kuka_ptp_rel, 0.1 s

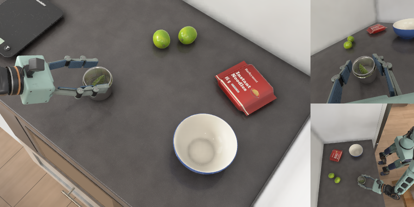R joints -53 49 6 100 -83 70 147, 525 303 75, 80 -44 -42, -48 -88 -1, 68. Torso joints 404. Camera 195 -100 857, 41 27 -87, 61 -79 5

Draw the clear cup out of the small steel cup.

GRIP(62.6)
